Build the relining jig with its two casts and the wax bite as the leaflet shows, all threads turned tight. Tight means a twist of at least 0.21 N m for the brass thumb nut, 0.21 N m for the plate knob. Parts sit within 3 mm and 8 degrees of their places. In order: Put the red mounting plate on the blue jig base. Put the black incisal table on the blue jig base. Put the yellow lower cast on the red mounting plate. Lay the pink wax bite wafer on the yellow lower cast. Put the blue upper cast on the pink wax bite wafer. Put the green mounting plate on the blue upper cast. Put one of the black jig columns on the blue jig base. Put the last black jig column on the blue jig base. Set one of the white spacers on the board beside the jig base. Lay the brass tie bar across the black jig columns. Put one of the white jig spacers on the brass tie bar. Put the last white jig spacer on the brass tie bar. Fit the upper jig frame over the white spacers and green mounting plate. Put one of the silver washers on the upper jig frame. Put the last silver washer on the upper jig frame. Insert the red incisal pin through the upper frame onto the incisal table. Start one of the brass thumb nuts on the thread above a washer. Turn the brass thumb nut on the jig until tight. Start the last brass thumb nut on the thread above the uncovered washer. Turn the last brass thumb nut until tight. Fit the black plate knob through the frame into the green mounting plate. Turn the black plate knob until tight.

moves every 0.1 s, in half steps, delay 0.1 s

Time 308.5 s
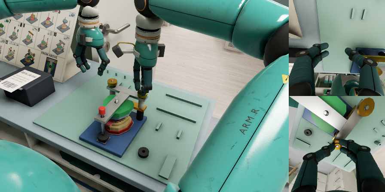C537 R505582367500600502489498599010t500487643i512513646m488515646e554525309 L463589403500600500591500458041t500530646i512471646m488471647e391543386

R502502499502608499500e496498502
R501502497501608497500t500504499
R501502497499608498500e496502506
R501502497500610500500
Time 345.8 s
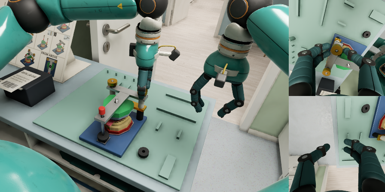C537 R546577344498600500410499543035t500474645i512526647m488525647e582549285 L505583368500600503499503400033t500525645i512475646m488476647e433540378

L502500499500390500500
L500500500500390500500e500478489
L500500500500390500500
L501500502500388500500
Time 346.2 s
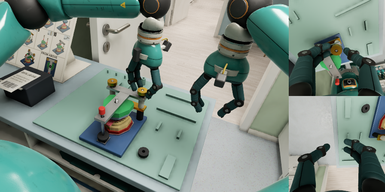C537 R546577344498600500410499543035t500474645i512526647m488525647e582548285 L505583368498600502572503431033t500525645i512475646m488476647e434536376

L501500502500390500500
L501500502500390500500
L501500502500388500500e495476487
L498500501500388500500
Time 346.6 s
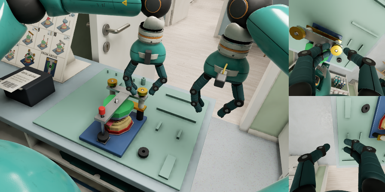C537 R546577344498600500410499543035t500474645i512526647m488525647e582548285 L506583369497600500600503506033t500525645i512475646m488476647e433533375

L498498501500390500500
L500500500500390500500
L500500500500390500500
L498500501500390500500
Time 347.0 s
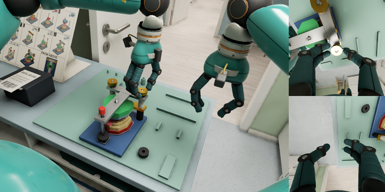C537 R546577344498600500410499543035t500474645i512526647m488525647e582548285 L505583369498600498564503577033t500525645i512475646m488476647e432528372

L498500501500390500500e492472481
L498500501500390500500
L499498498500388500500e495480487
L499500498498390501500
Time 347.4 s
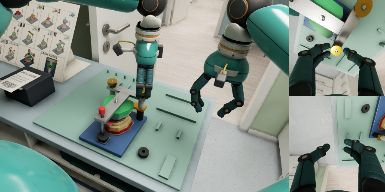C537 R546577344498600500410499543035t500474645i512526647m488525647e582549285 L505583369501600498488502599033t500525645i512475646m488476647e430522369

L498500501498390501500
L500500500500400500500
L499500498500418500500
L499500498500452500500
